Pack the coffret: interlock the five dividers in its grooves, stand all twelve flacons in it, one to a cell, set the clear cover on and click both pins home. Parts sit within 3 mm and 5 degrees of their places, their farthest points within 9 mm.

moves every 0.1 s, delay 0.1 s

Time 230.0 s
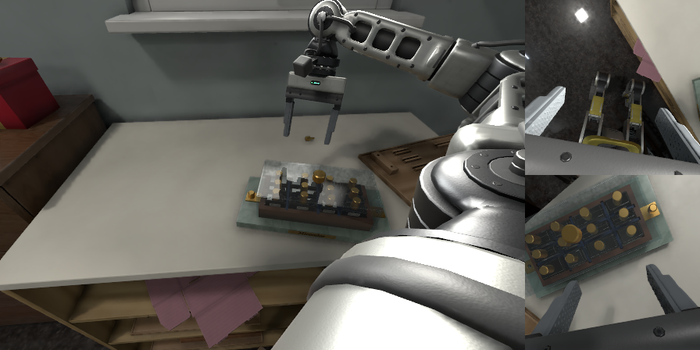C542 R528570357488596476411500545080e592529322 L425515269500600500570500572110e412474199 E454542

R536500480505532496500e534493454
R536500480505531496500e529492453
R537500479504531494500e525491452
R538500479503531494500e520494453
R538501480503532494500
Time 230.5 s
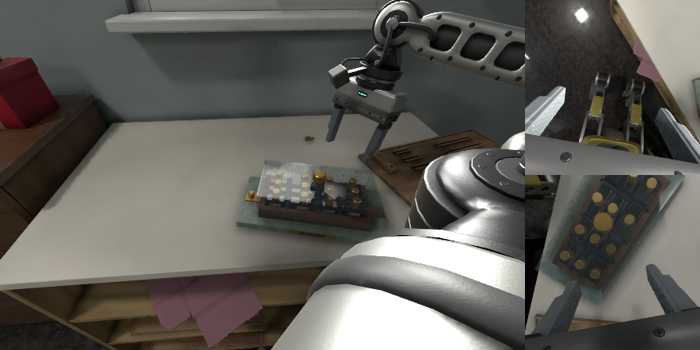C542 R550570345488599494456500590080e606525297 L425515269500600500570500572110e412474199 E454542

R538501479502532493500
R538501478501531493500
R537504479500530493500
R535509480500527494500e502496462
R526520485499517496500e501501473
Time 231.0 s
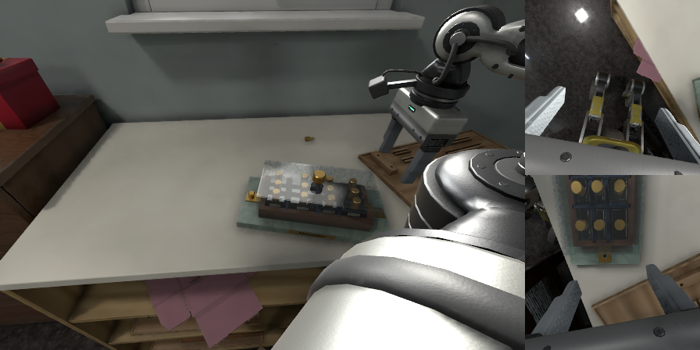C542 R569572334499600501511499599080e610521273 L425515269500600500570500572110e412474199 E454542

R515529491e501505484
R506538497e501507496
R502542499
R500540500
R500534500
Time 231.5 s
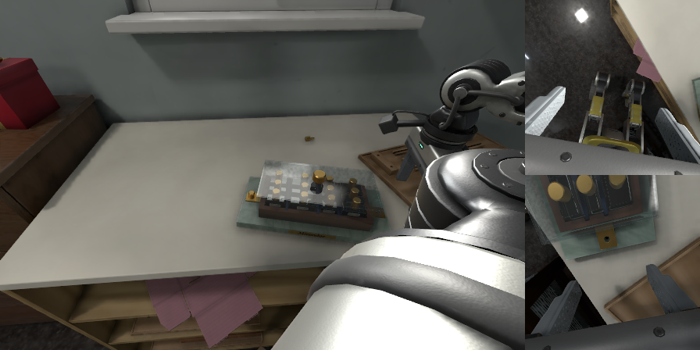C542 R573590331500600500516500599080e611524271 L425515269500600500570500572110e412474199 E454542

R500524500
R500515500
Re501505499
hold
R500500500
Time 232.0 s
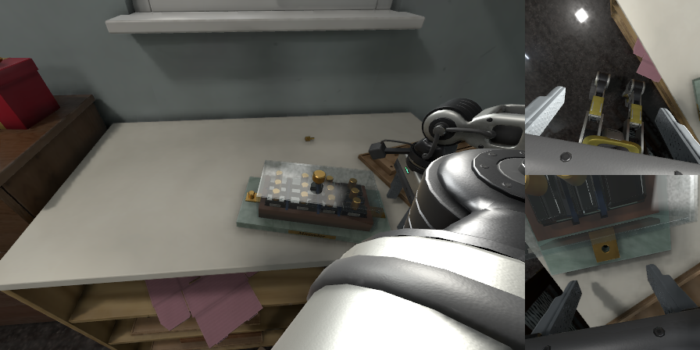C542 R573599331500600500516500599080e611525272 L425515269500600500570500572110e412474199 E454542

hold
R500501500
R500506500
R499511500
R497513501
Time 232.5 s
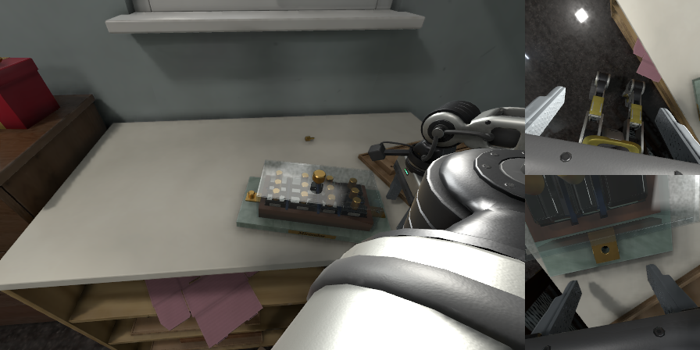C542 R573601331500600500516500599080e611526273 L425515269500600500570500572110e412474199 E454542

R495511501
R492506502501500501500
R490502502501499501500
R488500502500499502500
R482500504500498503500
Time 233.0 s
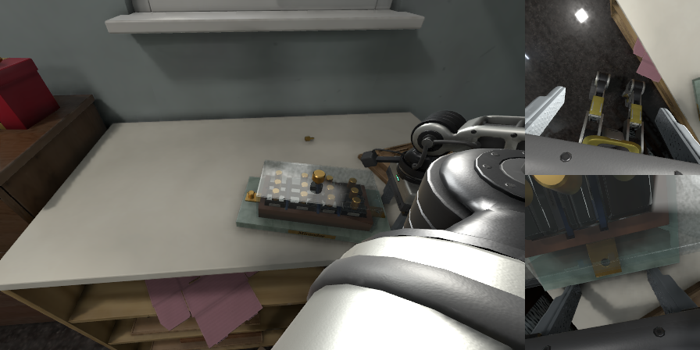C542 R571604332501600500516500599080e610526276 L425515269500600500570500572110e411474200 E454542

R476500505501498504500
R470500506501497506500e499507514
R464500508501496507500e499509517 L497501500
R465500507501496506500e497509520
R466499507501495505500e497507521
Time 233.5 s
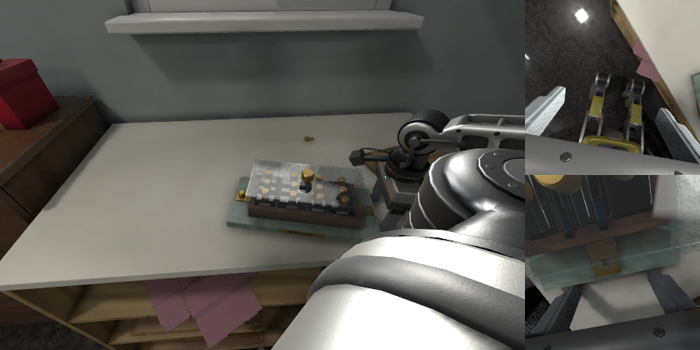C542 R563605334499600500514500599080e610528282 L425515269500600500570500572110e411474199 E454542

R464499507501495505500e495506525 L499500501
R461499507501494505500e494505527
R460499507501494505500e493506528
R460499506501493505500e492508528
R460499506501493505500
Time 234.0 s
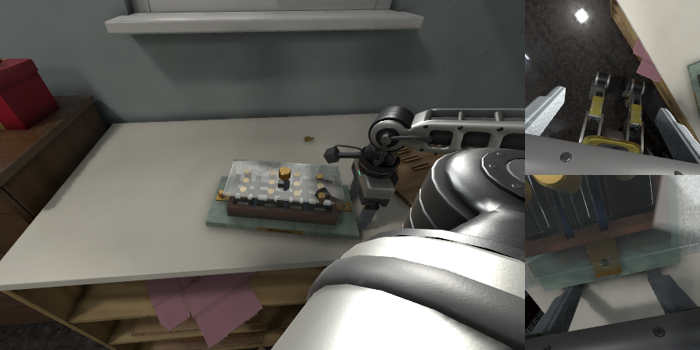C542 R551605337500600500510500599080e607531295 L425515269500600500570500572110e411474199 E454542

R459499505500493506500
R459499505500493506500
R460499504500492505500
R461498504501492505500
R461498504501492505500
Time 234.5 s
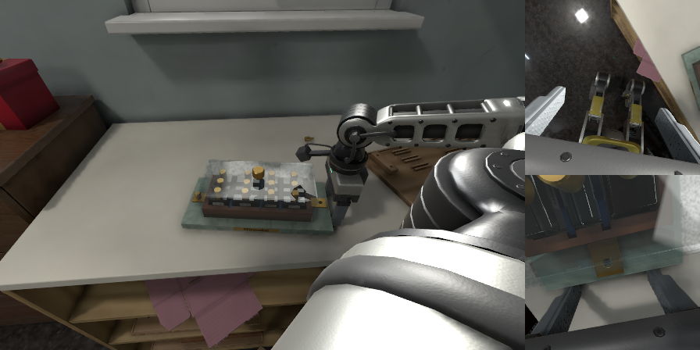C542 R537605339499600500505500600080e601532309 L425515269500600500570500572110e411474199 E454542

R460498504501492505500
R460498503500492505500
R460498503500492505500
R460498502500492505500
R460498502500492506500
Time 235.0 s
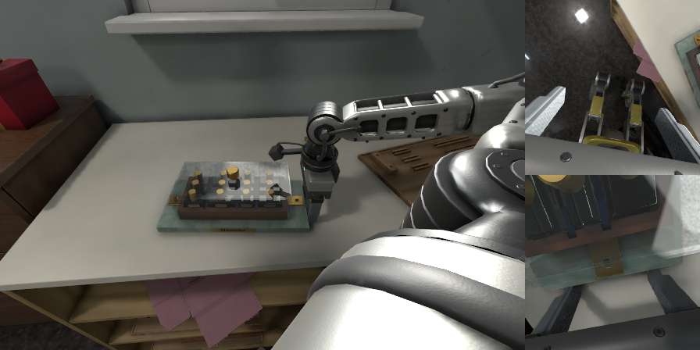C542 R524605341500600500500500600080e591533322 L425515269500600500570500572110e411474199 E454542

R460498501500492506500
R461498501500492505500
R466498501500492505500
R472498500
R480498499500494505500 L499501500
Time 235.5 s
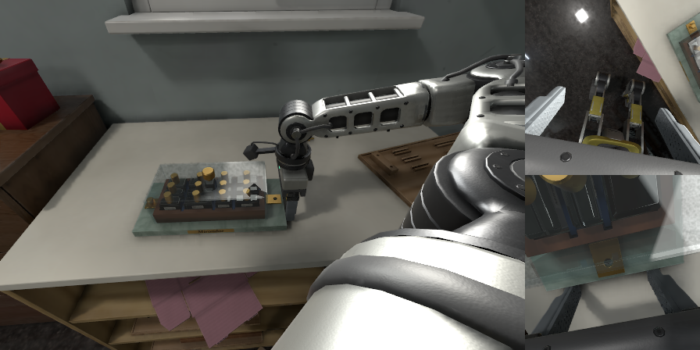C542 R513605343500600500495500600080e582533331 L425515269500600500570500572110e411474199 E454542

hold
R486498498
hold
R488498498
R493498499
R500497499
R506495500
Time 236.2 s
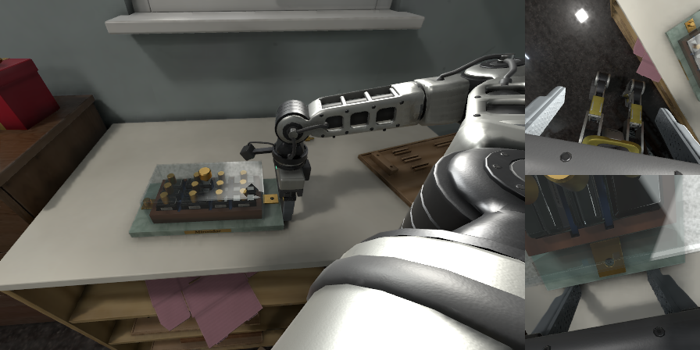C542 R513605342498600500494500600080e584533330 L425515269500600500570500572110e411474199 E454542

R511490500
R512480501
R510469502 L501500501
R512465504
R517470507500502500460e513502484 L500500500
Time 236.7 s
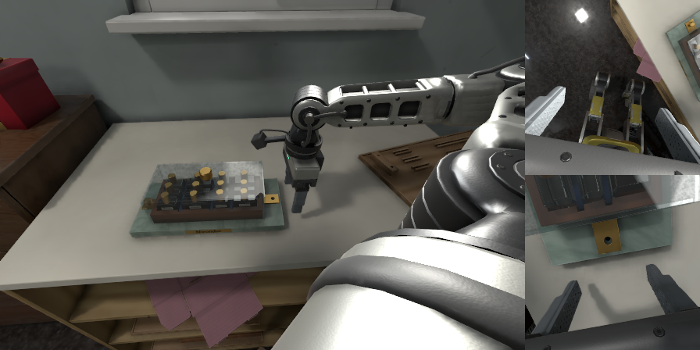C542 R519593343495600500490500600080e591532323 L425515269500600500570500572110e412474200 E454542

R530479515500513500500e517505479
R542488522500524499500e520506474
R550494526500531499500
R552499527499533498500
R552500527499533498500
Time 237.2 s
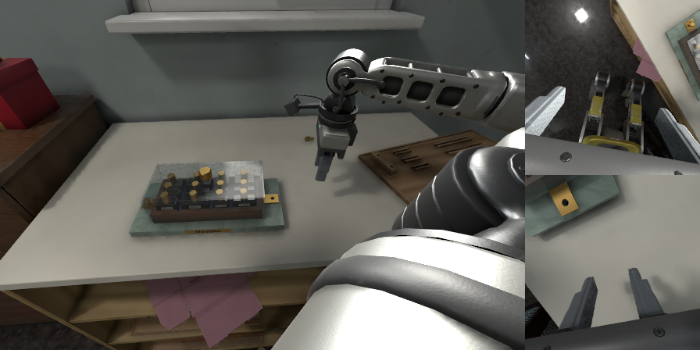C542 R541587354496600501532500595040e600534310 L425515269500600500570500572110e412474200 E454542

R551500527500532499500e509504483
R551500527500532499500
R551500527500533499500
R551500527499533498500
R550501526499531499500e499501502
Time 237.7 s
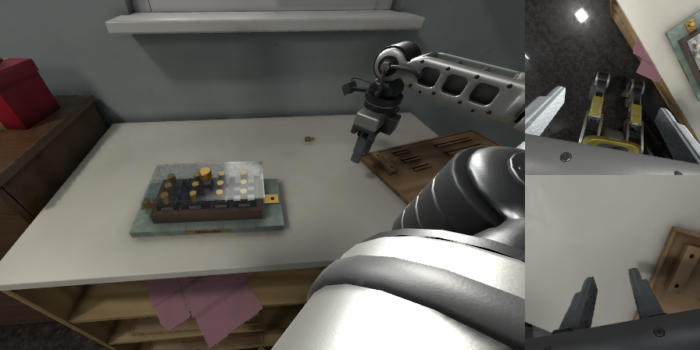C542 R566587367499600501577500564040e603534305 L425515269500600500570500572110e412474199 E454542

R545503524499527499500e497502506
R539505521500521499500
R527509515500512499500
R516513509
R506514505
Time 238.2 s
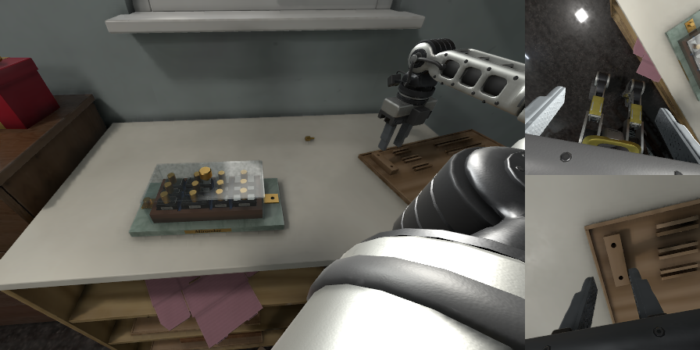C542 R586589378500600500595500530040e602534308 L425515269500600500570500572110e412474200 E454542

R502511502
R500506500
hold
hold
hold
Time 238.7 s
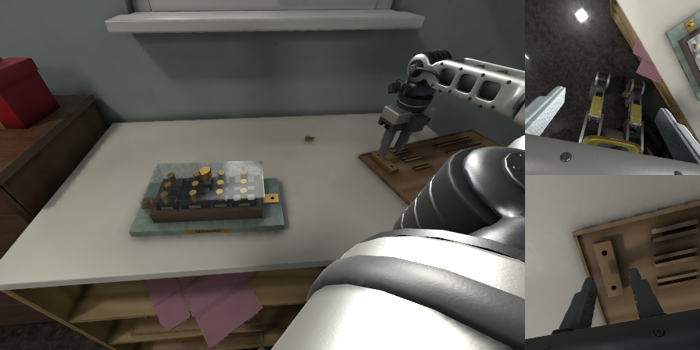C542 R587593378500600500595500531040e602534308 L425515269500600500570500572110e412474200 E454542

R499506499
R498512499
R498518498
R497520499
R498517499
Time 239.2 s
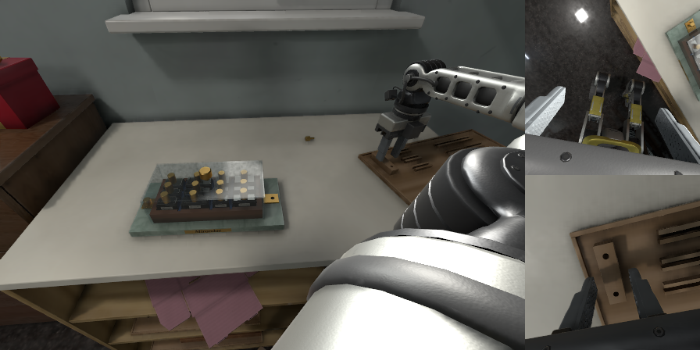C542 R586601378500600500595500531040e602534308 L425515269500600500570500572110e412474200 E454542

R500511500e499504501
R501506500
R500502500
hold
R500499500500500500460
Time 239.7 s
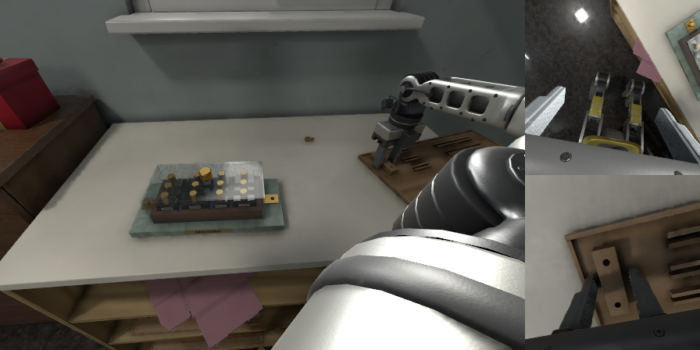C542 R586603378500600500595500531040e602535308 L425515269500600500570500572110e412474200 E454542

hold
R500500500
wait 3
R494500501
R489500502500501500500
R481500504500503500500
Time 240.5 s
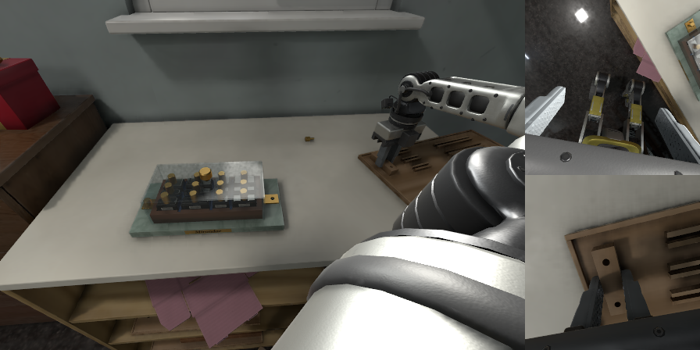C542 R585603378500600500595500531024e601535309 L425515269500600500570500572110e412474200 E454542

R476500505500504500500 L499500500
R475500505500504500500
R477500504500504500500
R476500504500504500500
R476500504500505500500
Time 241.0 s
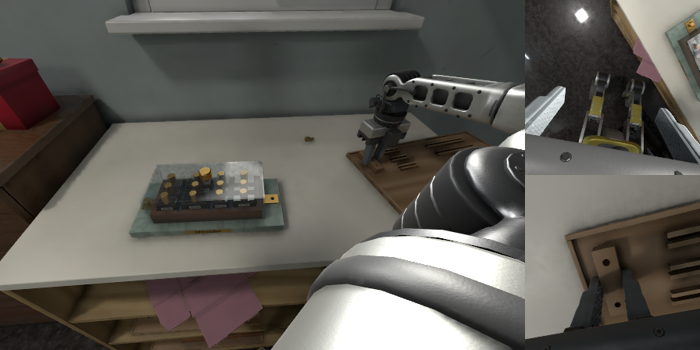C542 R575603380500600500597500526024e598534314 L425515269500600500570500572110e412474199 E454542

R475500504500505500500
R476500504500505500500
R474499505500505500500
R475499505500505500500
R475499504500505500500
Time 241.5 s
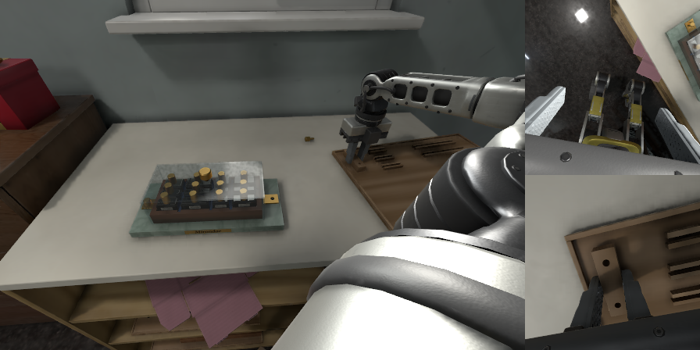C542 R562604382500600501598500519024e594534319 L425515269500600500570500572110e412474199 E454542

R477499504500505500500
R476499504499505500500
R476499504499505500500
R477499503499505500500
R477499504499506500500
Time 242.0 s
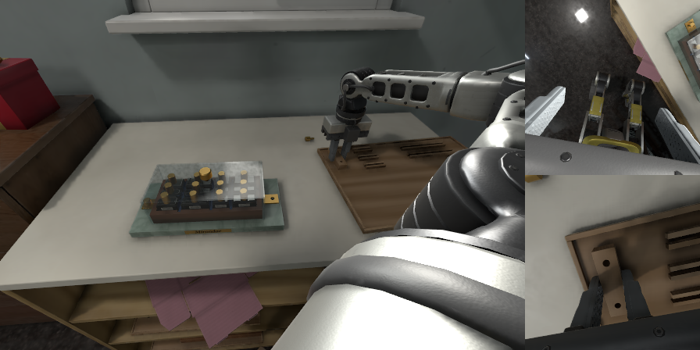C542 R551604384500600501599500513024e589533325 L425515269500600500570500572110e412474199 E454542

R477499504499506500500
R477499504499505500500
R481499503499504500500
R487499501499504500500
R493499500
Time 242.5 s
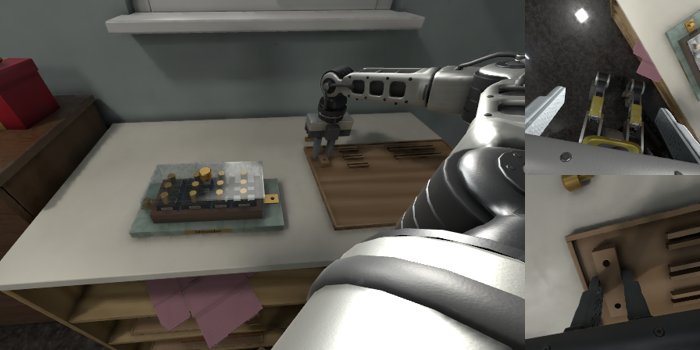C542 R542604386499600501600500507024e584533329 L425515269500600500570500572110e412474199 E454542

hold
hold
hold
R500499500499502499515
hold
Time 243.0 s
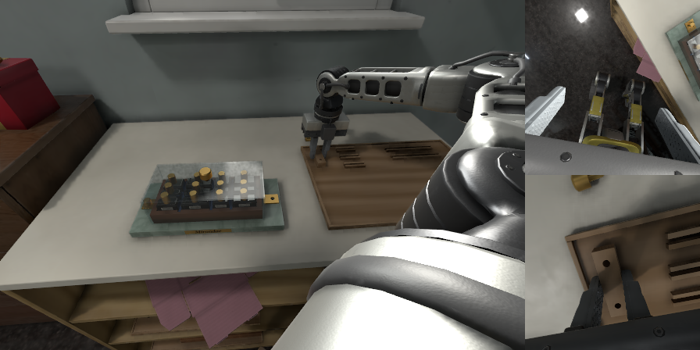C542 R541604386500600501600500507035e584533330 L425515269500600500570500572110e412474199 E454542

hold
hold
R501499500500500500500
R500494500
R500488500
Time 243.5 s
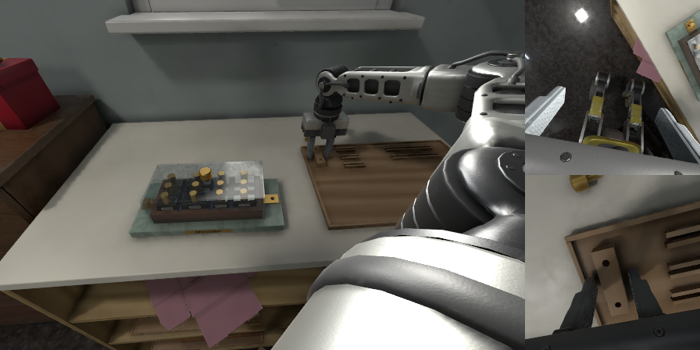C542 R541602386500600500600500506038e584533330 L425515269500600500570500572110e412474199 E454542

R500479501
R499473503501501500490
R497478508503506500500
R496487514506513500500
R496494518511520499500
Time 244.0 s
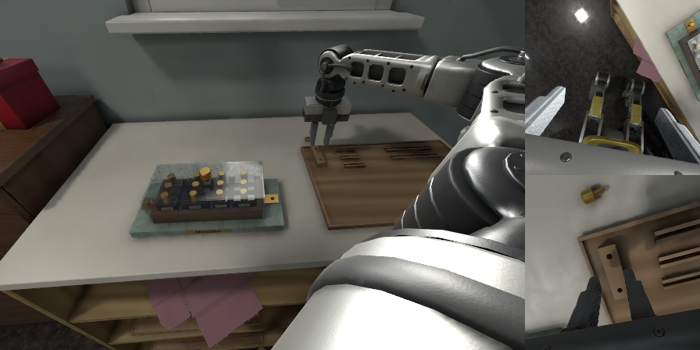C542 R540592391501600507600500492028e584532330 L425515269500600500570500572110e412474199 E454542

R497497518514525498500
R497500518514526497500
R497501518514527496500
R498501517513527494500
R499501517513527492500
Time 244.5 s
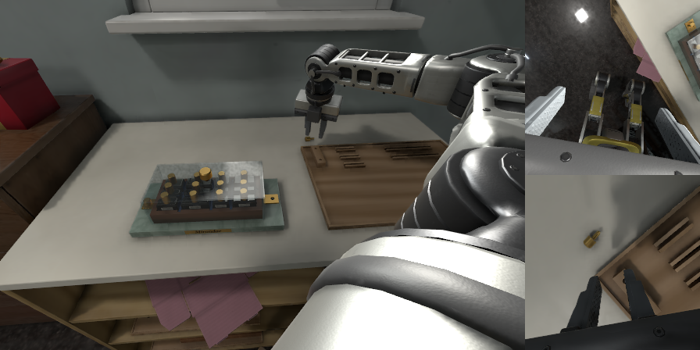C542 R539592399515595527587500451028e580532333 L425515269500600500570500572110e412474199 E454542

R499501517512527491500e474496516 Le500501500
R499501516511527490500
R500499515511528489500
R500501513509528488500
R500500513508527488500
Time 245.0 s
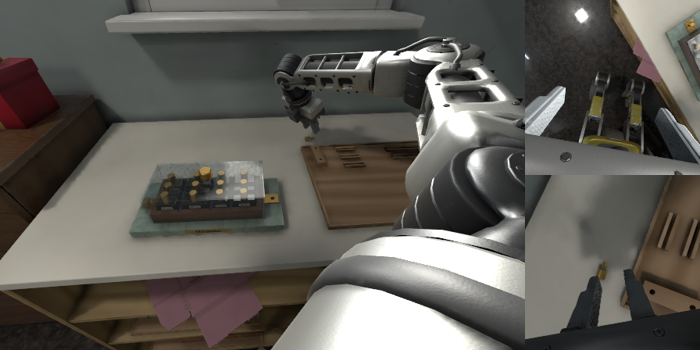C542 R538592409551582527547500412028e562531342 L425515269500600500570500572110e412474199 E454542

R500500512506526487500
R500500509504522488500
R499500507503517491500
R500500504502510495500
R500500501
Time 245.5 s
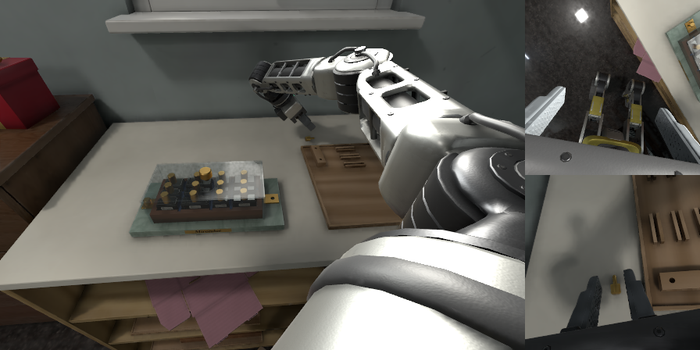C542 R538592412569571513519500402028e539535347 L425515269500600500570500572110e412474199 E454542

hold
hold
R500506501500501500500
R501512502
R500517502500501500500
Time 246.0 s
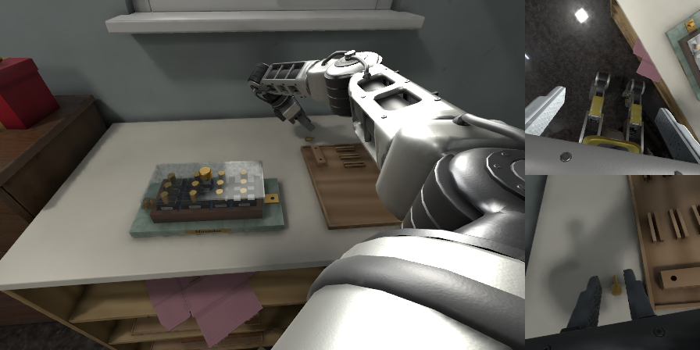C542 R538594413570570512517500401028e537537347 L425515269500600500570500572110e412474200 E454542

R500518501
R500518501
R500516501
R500514500
R500510500
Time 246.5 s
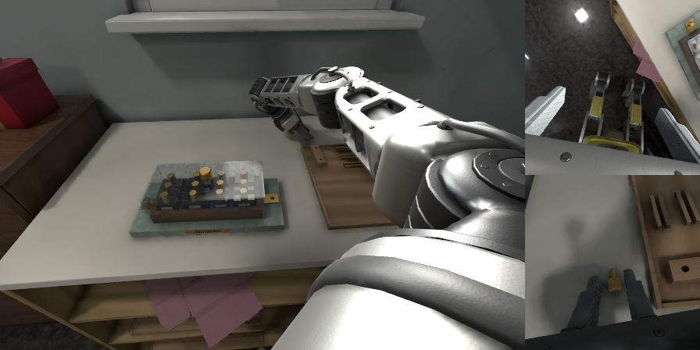C542 R538603413570571512517500401028e533542346 L425515269500600500570500572110e412474199 E454542

R500506500
R500502500
hold
R500500500500501500472
hold
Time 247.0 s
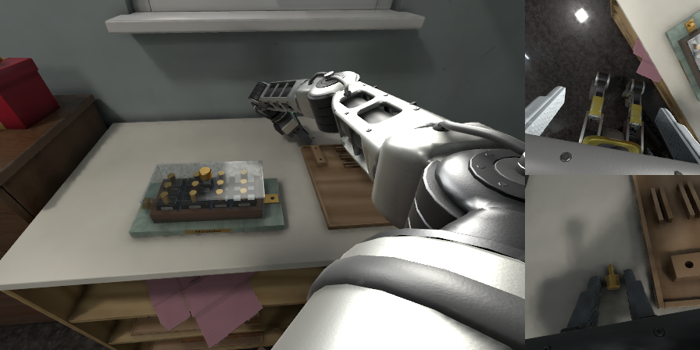C542 R538604413570571512516500401020e532543346 L425515269500600500570500572110e412474200 E454542

hold
R500500500
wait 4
R500493500
R500486500
R500475498
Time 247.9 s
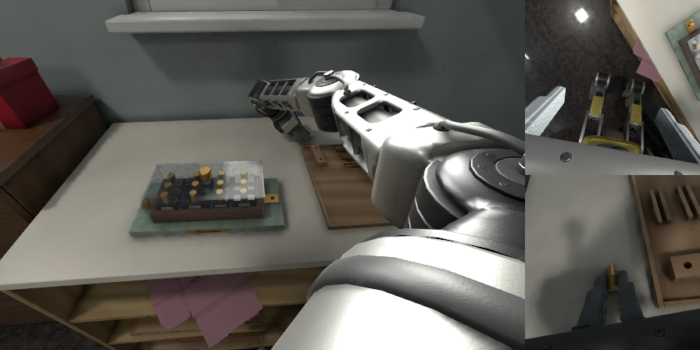C542 R538602413570571512516500401014e533541346 L425515269500600500570500572110e412474199 E454542

R498468493500500501500
R493471482498499508500
R487481470497499517500
R483492461495499525500
R480499456494498529500
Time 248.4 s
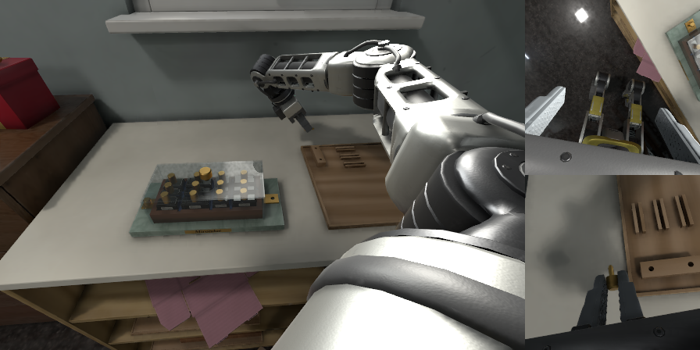C542 R533590401553584510518501402014e554531345 L425515269500600500570500572110e412474200 E454542

R478502454493498531500
R477502453493498532500
R477501453493499532500
R477500453492499532500
R477499453492498533500
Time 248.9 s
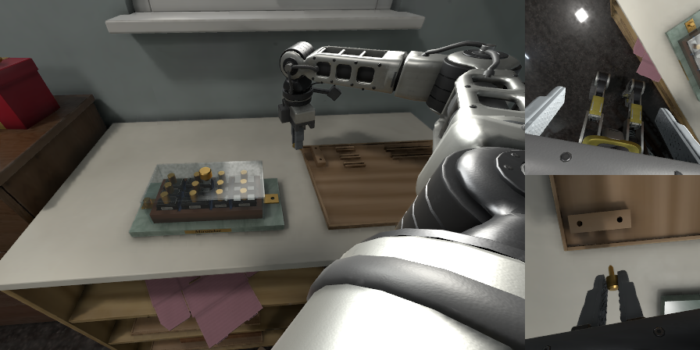C542 R520590374493600499521501402014e580532333 L425515269500600500570500572110e412474200 E454542

R477498453492498533500
R477497453492498532500e533504468 Le500500501
R477497454492498532500
R478497456492497531500
R482499460492498527500
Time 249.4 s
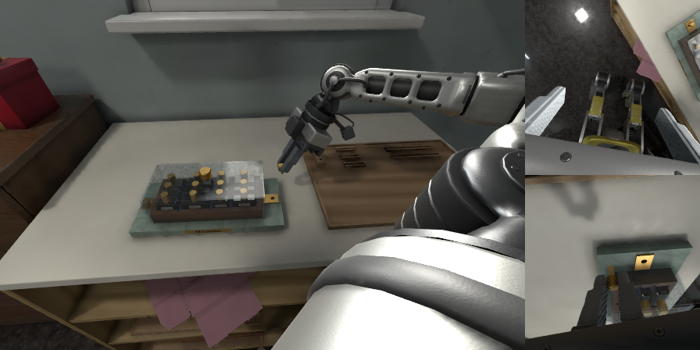C542 R510589352445582486525501403014e597533316 L425515269500600500570500572110e412474200 E454542

R487505470495499518500
R492512481497500509500
R496514491
R499512498
R501507500
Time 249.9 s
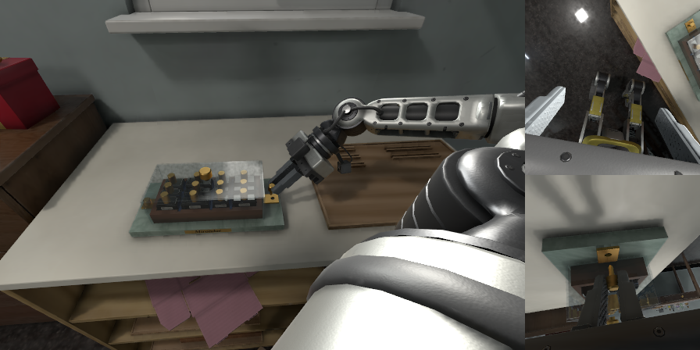C542 R506594343432571482526500403014e599534312 L425515269500600500570500572110e412474200 E454542

hold
R500500500
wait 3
R500501500501500499500
R501503500502500497500
R501505501501500497500
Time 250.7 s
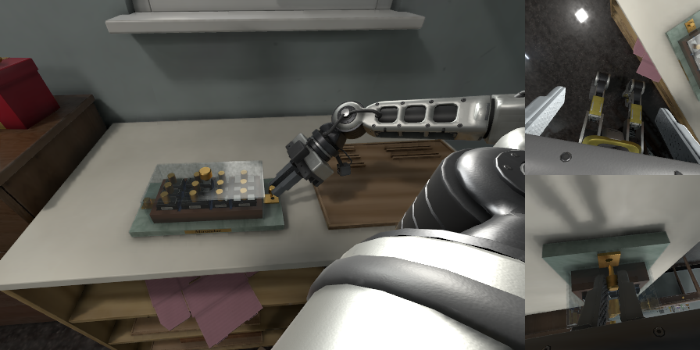C542 R506595343433572483526501403014e599533313 L425515269500600500570500572110e412474200 E454542

R500506501
R500506500500500499500
R501506499e499503500
R500506499
R500508500
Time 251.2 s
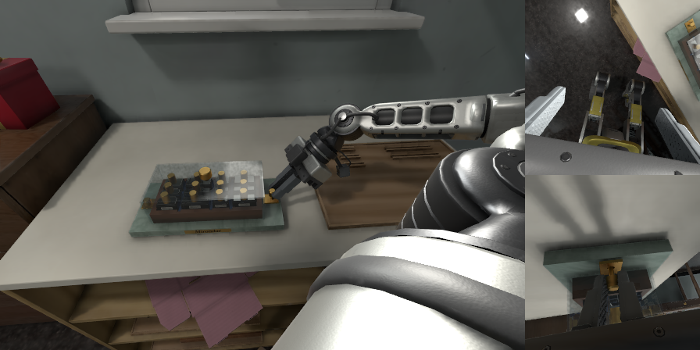C542 R506597343434573483526501403014e599534313 L425515269500600500570500572110e412474200 E454542

R500510500
R499499501500500500500
R499496500
hold
hold
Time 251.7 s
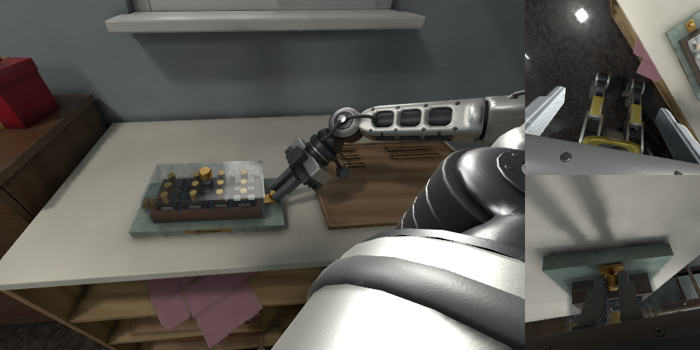C542 R506598343435574483526500403014e598534314 L425515269500600500570500572110e412474199 E454542

hold
hold
R500500500500500500500
hold
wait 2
R500500500500500500500
